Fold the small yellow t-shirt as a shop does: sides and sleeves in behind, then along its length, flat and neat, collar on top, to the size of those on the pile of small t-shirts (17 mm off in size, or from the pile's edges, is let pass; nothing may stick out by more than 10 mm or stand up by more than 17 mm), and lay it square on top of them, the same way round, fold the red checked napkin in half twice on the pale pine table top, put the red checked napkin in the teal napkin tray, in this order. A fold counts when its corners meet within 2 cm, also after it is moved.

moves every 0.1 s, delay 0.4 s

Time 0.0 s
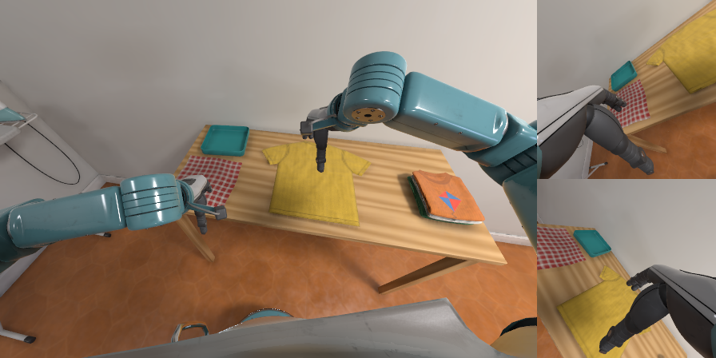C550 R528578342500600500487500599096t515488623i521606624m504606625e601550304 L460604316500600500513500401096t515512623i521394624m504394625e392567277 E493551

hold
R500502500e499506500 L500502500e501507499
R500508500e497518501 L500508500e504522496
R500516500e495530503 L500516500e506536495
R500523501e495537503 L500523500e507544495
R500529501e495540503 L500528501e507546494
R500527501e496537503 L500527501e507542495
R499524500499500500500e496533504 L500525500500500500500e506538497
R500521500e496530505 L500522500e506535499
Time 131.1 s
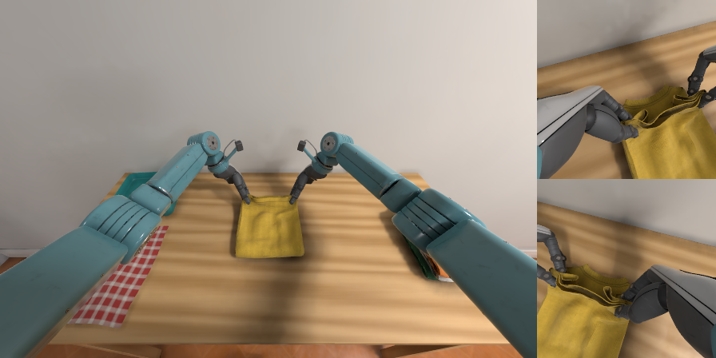C543 R520620357449561439500571571000t515535625i521549625m505550627e567566300 L483620357550561438499429430000t515464626i521449626m505450625e439569300 E500543

hold
hold
hold
hold
hold
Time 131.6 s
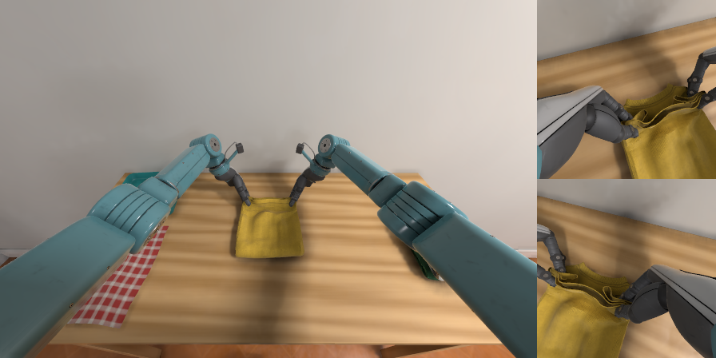C543 R520622357450559437501573568000t515535625i521549625m505550627e563565301 L483622357550559436500427432000t515464626i521449626m505450625e442566301 E500543

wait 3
R501498502501500501500t505538481i497478488m500487492 L500499501501501501500t505461480i497525487m500510494
R501497503t503521491i499492496m499498496 L500498502502501501500t502478491i499508496m500500497
R500496502502500500500t501501498i500509500m499510499 L501497502503501500500t501499497i500493499m500489499
R499497501502500500500t500493499i499513500m500513499 L500498501502500500500t500507499i500486500m501486500
R500498501502500500500t501491500i499515500m500513500 L499498501502500500500t500510499i500486499m500487501
R501498501502500500500i499511500m500508500 L499498501502500500500m500493501
R501499502503500500500t500497500i500504500m500503500 L499499502503500500500t500503501i500497500m500498501
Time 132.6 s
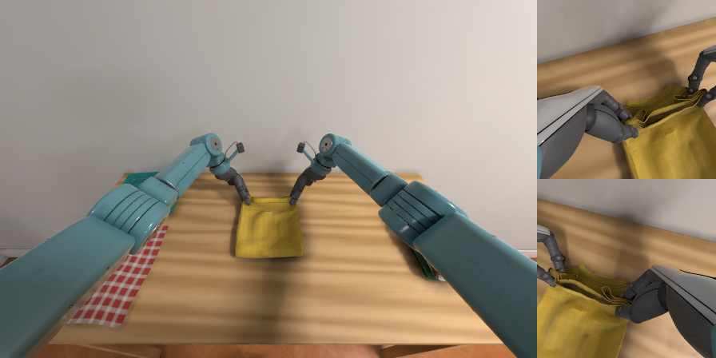C543 R520621358449560438500572570001t515537624i522552626m504553625e564565301 L483622358549561437499429430001t515462625i521447626m504446624e441567301 E500543

R501500503503500500500i500499500m500499500 L500499503503500500500i500501500m500501500
R501501506505500500500t500501500m500499500 L499500507505500500500
R502501509508500500500 L498500510508500500500t500499500
R503500511510500500500 L497500510510500500500
R503498511512500500500 L497499510512500500500
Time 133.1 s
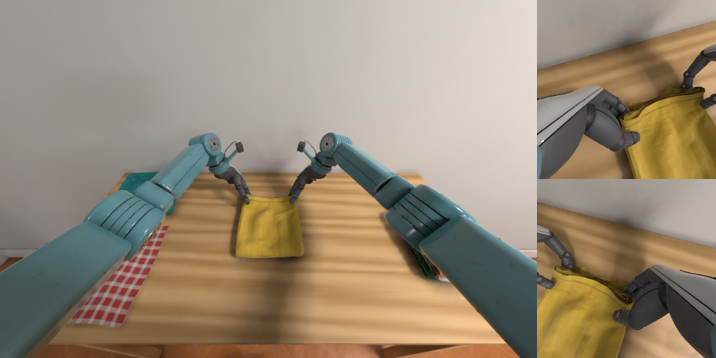C543 R520621359450563442500568573021t515529624i521565625m504565625e567566300 L483621359549564441499432426022t515471625i521435625m504435625e439569300 E500543

R504497510512500500500 L496497510512500499500
R505495509512500500500 L495495509512500499500
R505491506511500500500 L496491506510500500500
R504488502509500500500 L495488502509499500500
R505487500508500500500e521500494 L495486500508500500500
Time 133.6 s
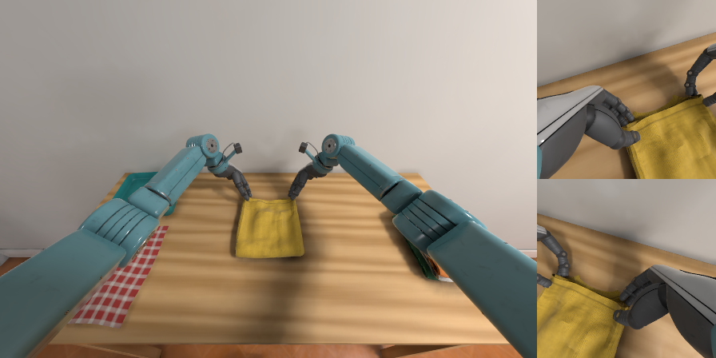C543 R522621365450574455500552585020t515530624i521564625m504564625e573569298 L481621365549574454499448415020t515470625i521435625m504435625e434574298 E500543

R505485499508500501500 L495486499508500500500
R506482497508500501500 L495483498508500500500
R507480495508500500500 L494480495508500500500
R507479494508500500500 L493479493508500500500
R506481493508500500500 L493481493508500499500e481503492
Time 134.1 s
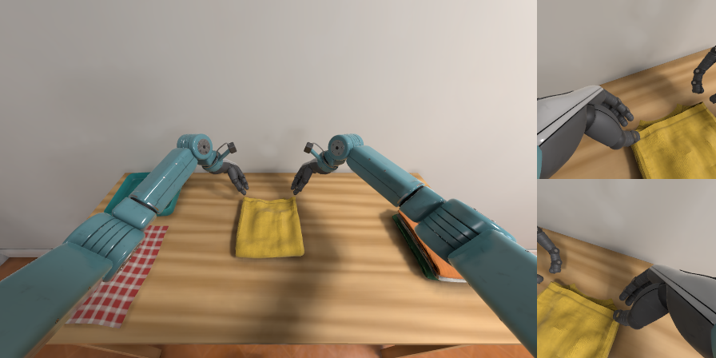C543 R525615366450580467500539592020t515530624i521564625m504564625e583570295 L479615367549580466499461408020t515470625i521435625m504435625e427578294 E500543

R504488496 L495488496505500499500
R502495499
hold
hold
hold
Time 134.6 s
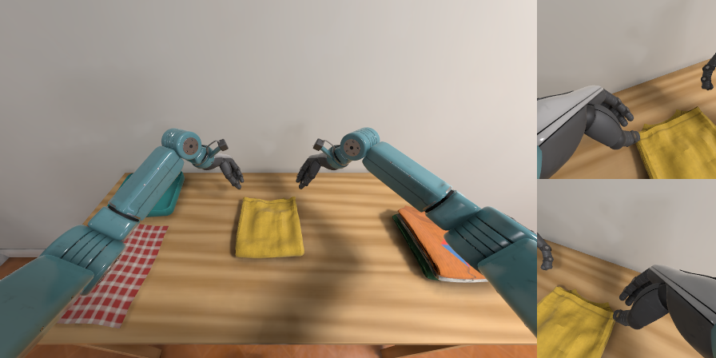C543 R527606364450584478500526597020t515530624i521564625m504564625e592570291 L475606364549584478500474403020t515471625i521435625m504435625e418581290 E500543

R517494494500502498500
R534488489500504496500
R543485486499506495500
R542486485499506495500
R542486486499505495500
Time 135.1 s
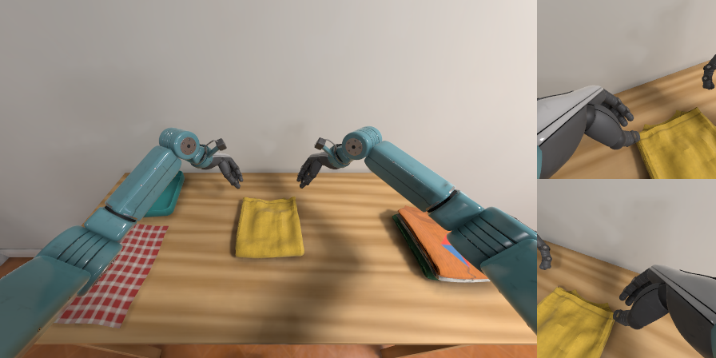C543 R530605363451584478501526597020t515530624i521564625m504564625e594570290 L476606364550584477499474403020t515471625i521435625m504435625e418581290 E500543

R542486486499505495500
R542485486498505496500
R541485485498505496500
R542485486499505495500e523484481
R542486486499506495500
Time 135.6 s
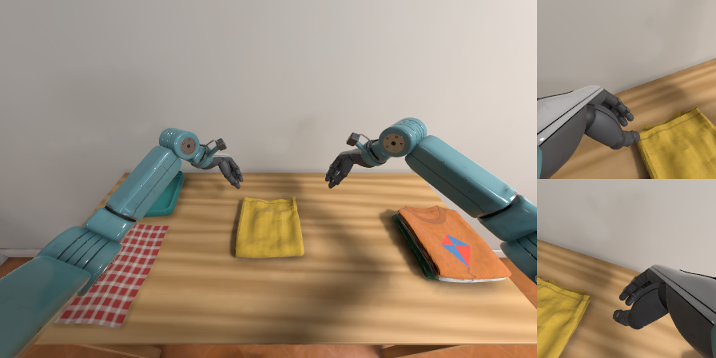C543 R555596355457588483515526595020t515530624i521564625m504564625e609565281 L475606364550584477499474403020t515471625i521435625m504435625e418581290 E500543

R542486486499506495500
R541486486499505495500
R541485486499505495500
R542486486498505495500
R541488483498505495500
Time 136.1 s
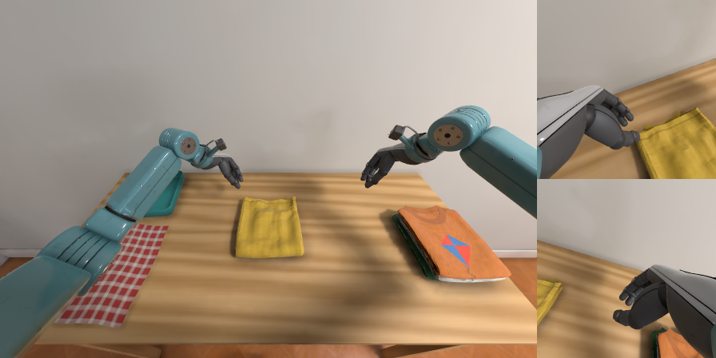C543 R575590349462591485526526593020t515530624i521564625m504564625e621558271 L475606364550584477499474403020t515471625i521435625m504435625e418581290 E500543

R539491479498506495500
R538493477497506495500
R539494477497505496500
R539493477497505496500
R538493477497505496500
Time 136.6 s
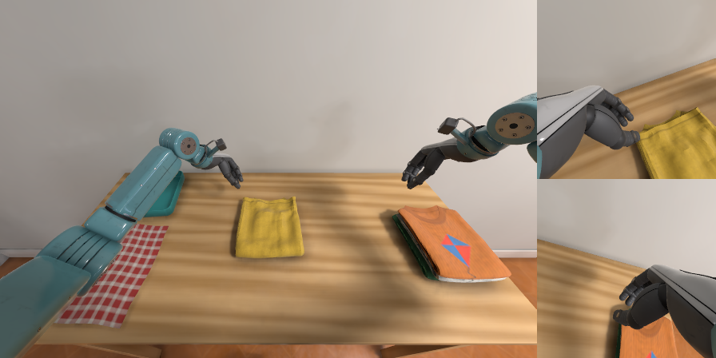C543 R596583340469594486537526589020t515530624i521564625m504564625e629551259 L476606364550584477499474403020t515471625i521435625m504435625e418581290 E500543

R538493477497505495500
R539493477498506495500
R539493477498506496500
R538493477497505496500
R538493478497505496500
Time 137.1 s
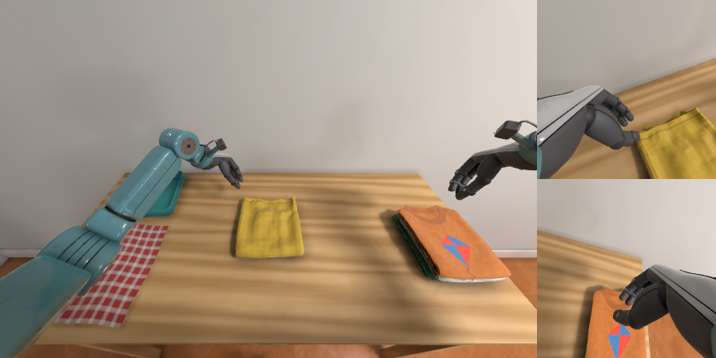C543 R617579328475595484547527584020t515530624i521564625m504564625e634543245 L476606364550584477499474403020t515471625i521435625m504435625e418581290 E500543

R538494478497506495500
R539494477497506495500
R536494478497505496500
R523496486
R508498495500501499500
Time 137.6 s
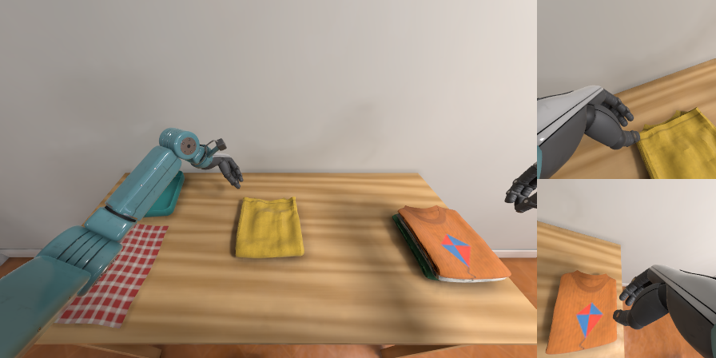C543 R637576316480596482558526577020t515530624i521564625m504564625e636535233 L476606364550584477499474403020t515471625i521435625m504435625e418581290 E500543

R501500500
hold
hold
Lt500502500i500497501
Lt500517502i500480501m500489501
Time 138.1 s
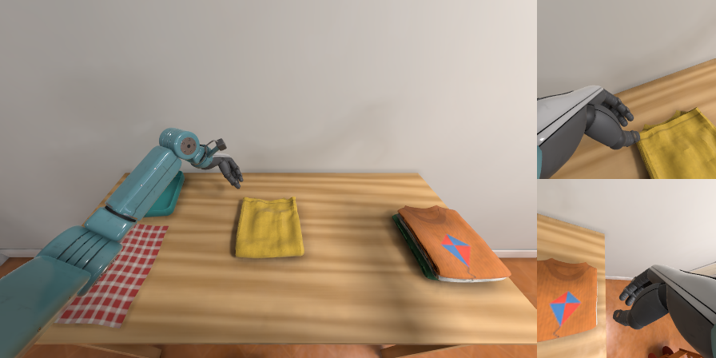C543 R647574309483597481562526574020t515530624i521564625m504564625e636531228 L476606364550584477499474403020t515471625i521435625m504435625e418581290 E500543

Lt500540498i500461496m499467499
Lt500555487i500447486m500447490
Lt499548481i500455482m500452485
Lt498529484m500465484
Lt500512491i500488492
Lt501505496
Lt501502497m500498498
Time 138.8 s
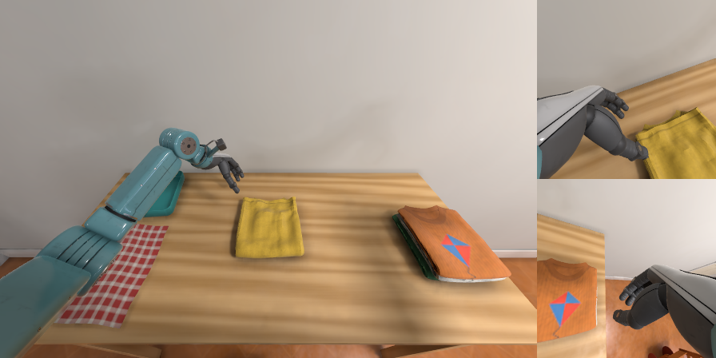C543 R647574309483597481562526574020t515530624i521564625m504564625e635531228 L476606364550584477499474403096t515524617i521382615m504386619e418581290 E500543

L503500497500497502500
L508500492501492505500
L512501488501489507500
L514501487502488508500
L514501487502487508500
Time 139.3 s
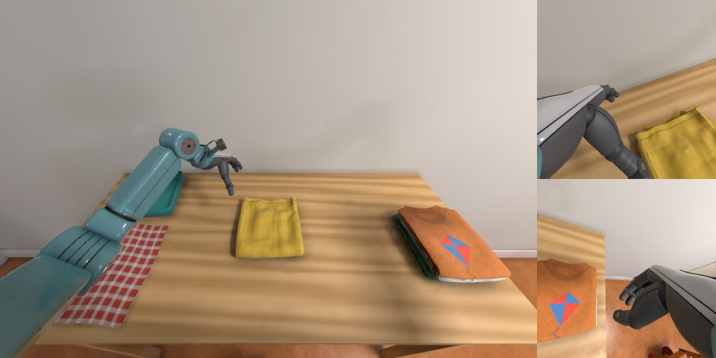C543 R647574309483597481562526574020t515530624i521564625m504564625e635531228 L476606364549584478500474403096t515536607i521370607m504370608e418581290 E500543

L513500487501487507500
L513500487501488507500
L513501487501488508500
L513501487501487508500
L514500488501487508500e517499505
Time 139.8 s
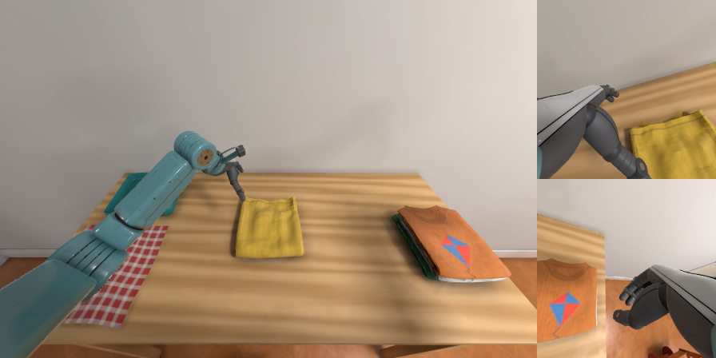C543 R647574309483597481562526574020t515530624i521564625m504564625e635531228 L482606358541591491526479406096t515536606i521370607m504370608e422584289 E500543

L514503488501487508500e516494508
L514507488499487508500e517491509
L513510488498487508500e519490509
L514511488497487508500e522490508
L514511488497487508500e524490507
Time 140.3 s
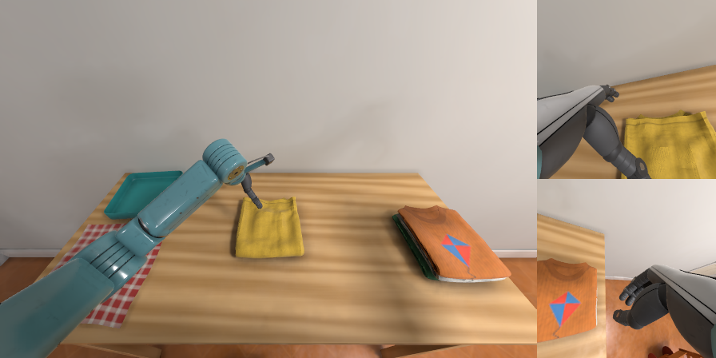C543 R647574309483597481562526574020t515530624i521564625m504564625e635531228 L488607352530595500547485413096t515536606i521370607m504370608e431584291 E500543

L514510488497486508500e526490507
L514511487498486508500e525486508
L515511487498487508500e524477511
L514511488497487507500e525470512
L513511489497486507500e529472509
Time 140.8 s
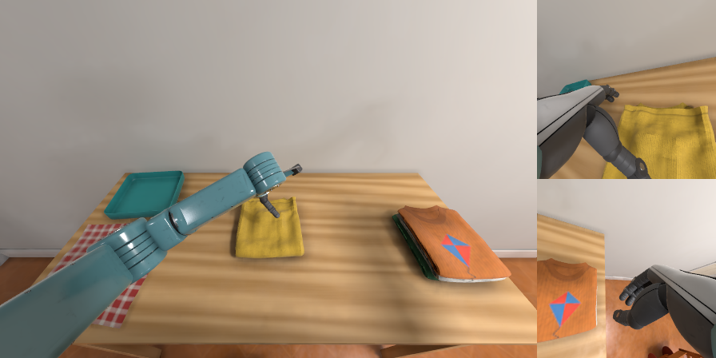C543 R647574310483597481562526574020t515530624i521564625m504564625e635531228 L495612346516599502569491428096t515536606i521370607m504370608e442579295 E500543

L510508491498489506500e525481504
Le513491501
L501500499
hold
hold
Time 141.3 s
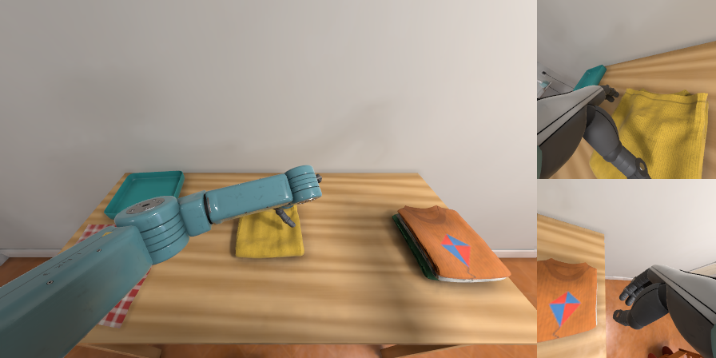C543 R647574309483597481562526574020t515530624i521564625m504564625e635531228 L501618340501600500585499447096t515536606i521370607m504370608e456567299 E500543

L501506499500500500500
L501512498e502501499
Re500504501 L501514497e502500500
L501513498e502501500
L501512499e502503499
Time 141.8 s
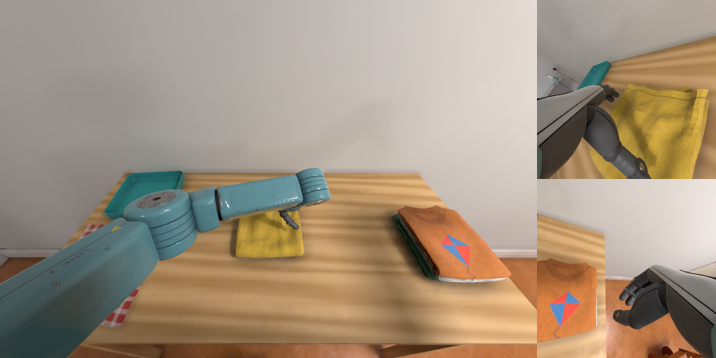C543 R647574310483597481562526574020t515530624i521564625m504564625e635531228 L502619339500600500586500449096t515536606i521370607m504370608e457567299 E500543

L501510500
L500508500
L500508500
L500508500
L500508500
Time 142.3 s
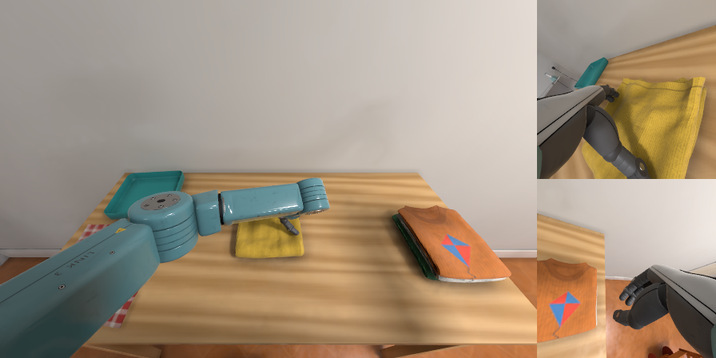C543 R647574309483597481562526574020t515530624i521564625m504564625e636532228 L502626338500600500586500449096t515536606i521370607m504370608e458567298 E500543

hold
hold
hold
hold
Lt500500501
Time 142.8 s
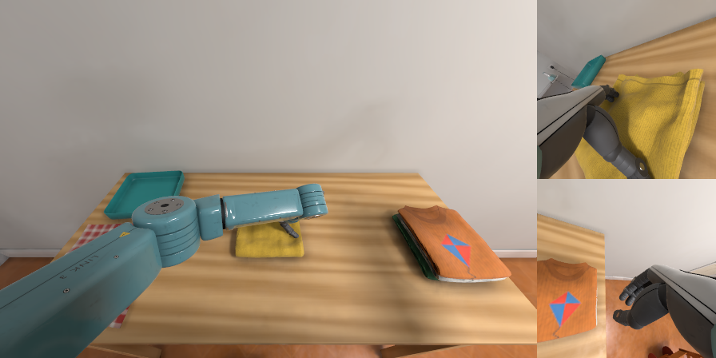C543 R647574309483597481562526574020t515530624i521564625m504564625e636532228 L502629338500600500586500449096t515536606i521370607m504369608e458569297 E500543

hold
L500501500
L500502500m501500500
L500503500t501500500
hold
Lm500501501
L500502500
hold
L500503500
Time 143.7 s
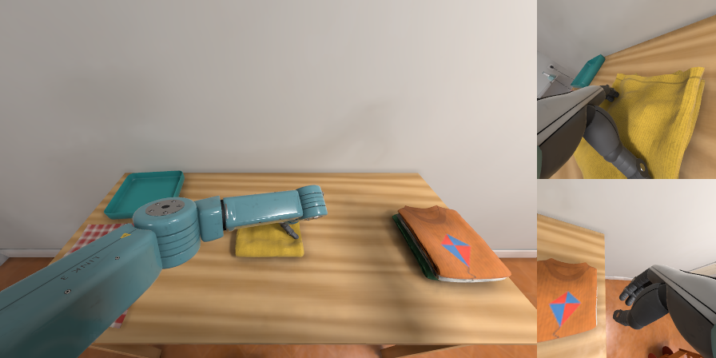C543 R647574309483597481562526574020t515530624i521564625m504564625e636532228 L502630338500600500586500449096t516537606i521370607m504369608e459569297 E500543

hold
Li499501499
Lt500499500
Lm500502501
hold
Lt499499501
Li500500501
hold
Lt500499501
Li501500500
hold
L500503500
hold
L500502500500501499500
L500502499500504499500
L500502499500507500500i500500501m500502502
L500502499500509500500
L500502498499510500500i500500501m501502502
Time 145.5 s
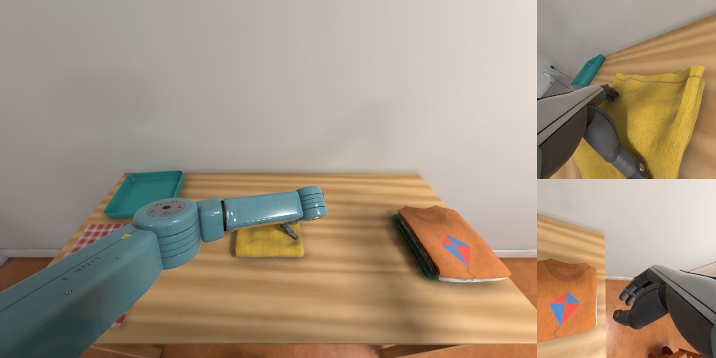C543 R647574309483597481562526574020t515530624i521564625m504564625e636532229 L502630338500600500586500449096t515537606i521370607m504369608e458570297 E500543

L500502498499512500500t500498501
L500503498500514499500
L500502497500515499500
L500502497499515500500t499499501
L500503497499515500500
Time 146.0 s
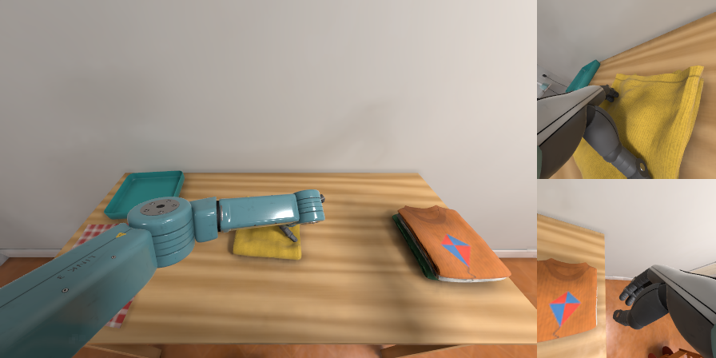C543 R647574309483597481562526574020t515530624i521564625m504564625e636532228 L502630337499600500579500438096t516537606i521370607m504369608e454570298 E500543

L500502497500515500500m502502501
L500502497500515499500i500501500
L500503497499515499500t498500501
L500502497499516500500
L500502497500516500500
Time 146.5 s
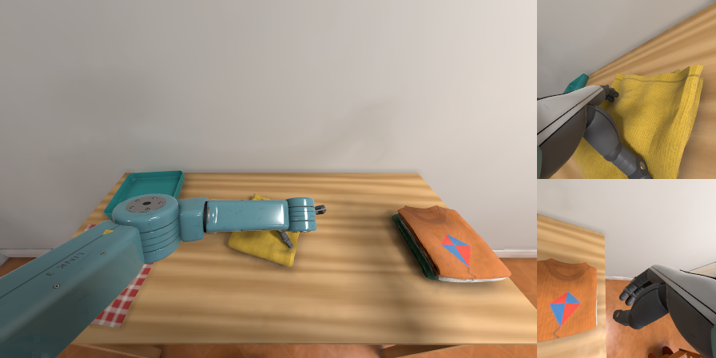C543 R647574309483597481562526574020t515530624i521564625m504564625e636532229 L502630336499600500561500421096t516536606i521370607m504369608e447569300 E500543

L500503497500515500500
L500503497499513500500i501500500
L500502497499511500500t499500500
L500502498500507500500m500502500
L500502499500504500500
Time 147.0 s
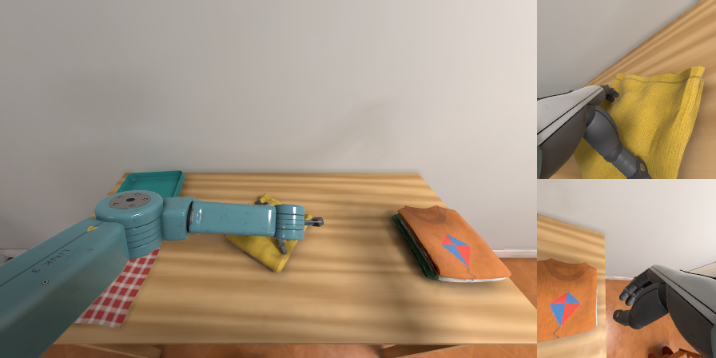C543 R647574309483597481562526574020t515530624i521564625m504564625e636532228 L502630335500600500538501408096t515536607i521371607m505370608e440568301 E500543

Lt498500499
Lm500501501
Li500500499
Lt499499500
hold
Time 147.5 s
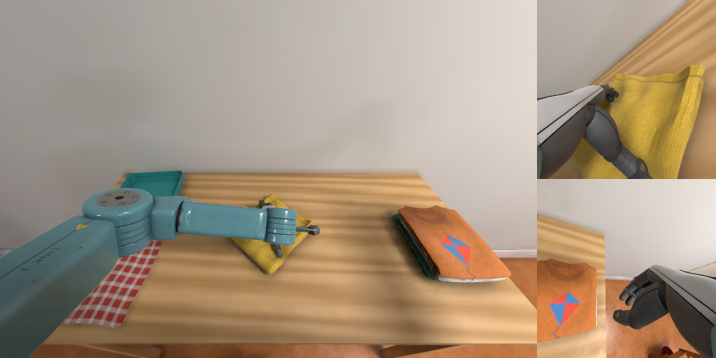C543 R647574309483597481562526574020t515530624i521564625m504564625e636532228 L502630334500600500526500403096t515536607i522370607m504370608e438567301 E500543

Lm500501501
Lt500499501i500500501
L500502499500503500500
L500503499500506500500
L499502498499510500500t500500501
L499502497499512500500
L500503497500514500500
L500503497500517499500
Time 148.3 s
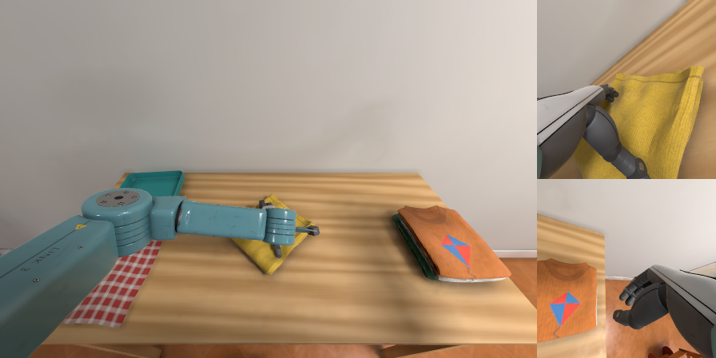C543 R647574309483597481562526574020t515530624i521564625m504564625e636532228 L502630334500600501523501403096t515536606i521370607m504370608e437567301 E500543

L500502496499518500500m501501502
L499502496499518500500
L500503496500518500500
L500503496500517500500
L500503496499517500500t499500500
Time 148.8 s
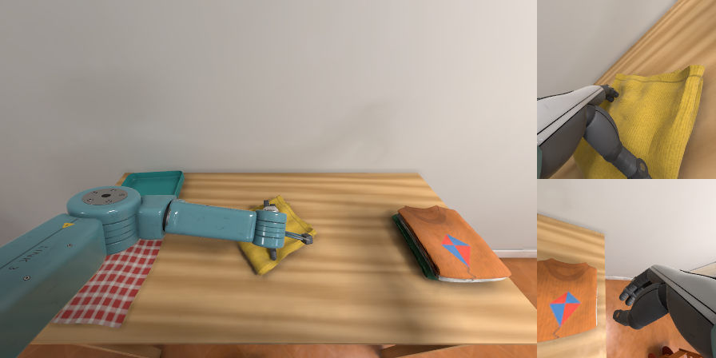C543 R647574309483597481562526574020t515530624i521564625m504564625e636532229 L502630332500600500497500400096t516536606i521370607m504369608e430565301 E500543

L499503496499518500500
L499502496499518500500
L500502496499518500500t498499500m502502501
L500503496499518500500
L500503496499518500500
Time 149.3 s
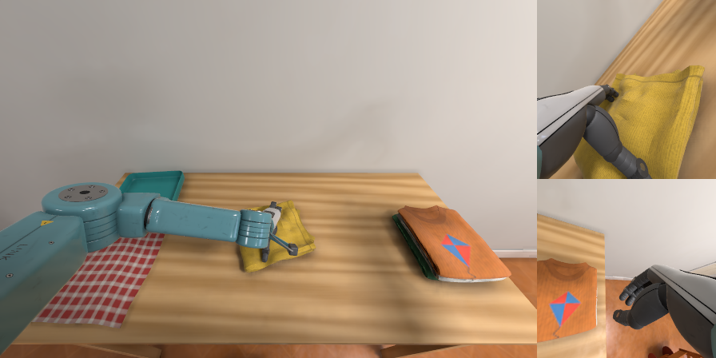C543 R647574309483597481562526574020t515530624i521564625m504564625e636532229 L502630331500600500470500404096t516537606i521370607m504369609e423563301 E500543

L499503496499518500500
L499502496500518500500i500501501m501502501
L500503496499517500500
L500503496499517500500m501502500
L499502496499518500500
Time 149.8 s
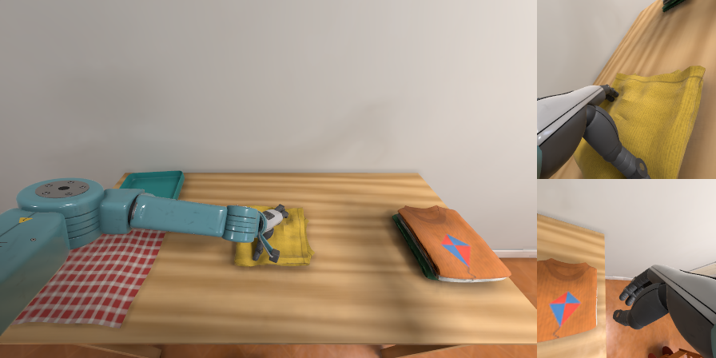C543 R647574309483597481562526574020t515530624i521564625m504564625e636532228 L502630329500600500440500420096t515536606i521370607m504369608e418560300 E500543

L499503496499518501500
L499503496500518501500
L500502496500518500500t500500499
L500502496499517500500t501500500
L500503496499517501500m501501502
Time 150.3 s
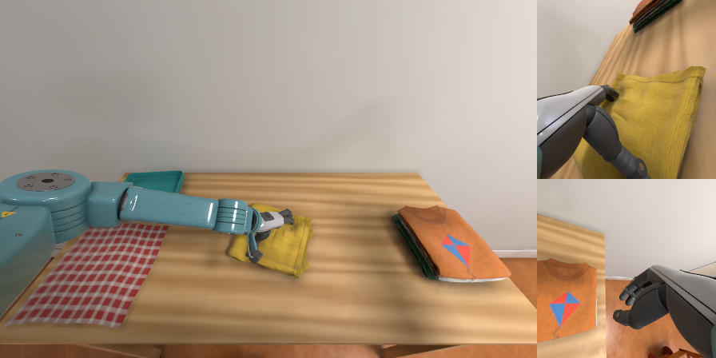C543 R647574309483597481562526574020t515530624i521564625m504564625e636532228 L502630327500600500419500442096t514536606i521371607m504370608e416554301 E500543

L499503496500518501500m500501502
L499502496500518500500t499500500i501500500
L499502497499517501500
L500503497499517501500
L500503495500518501500t499500500
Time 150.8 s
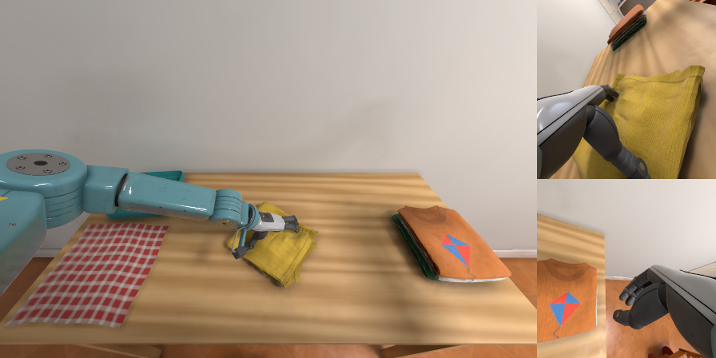C543 R647574309483597481562526574020t515530624i521564625m504564625e636532228 L503630325500600500406500466096t516537605i521370607m504370608e419546303 E500543

L499503495500518501500
L499503496499518501500
L500503496499518501500
L500503495500518501500t499500500i500500499
L499503495500518501500m501502501
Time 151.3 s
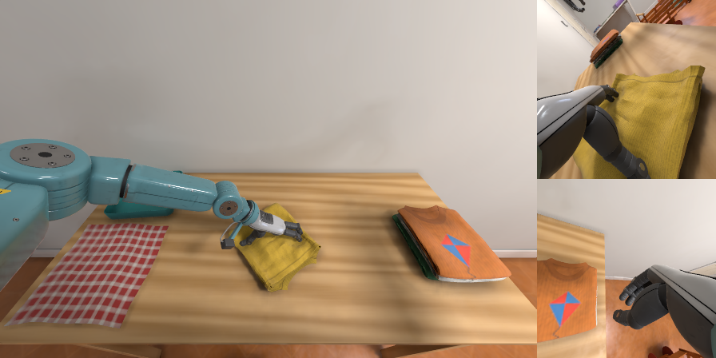C543 R647574309483597481562526574020t515530624i521564625m504564625e636532228 L503630324500600501400500495096t515537605i521370607m504370608e419548303 E500543

L499503496500518501500
L499503496500518501500
L500503496499516501500i501500501
L500503497500514501500m502501501
L500503497500511501500
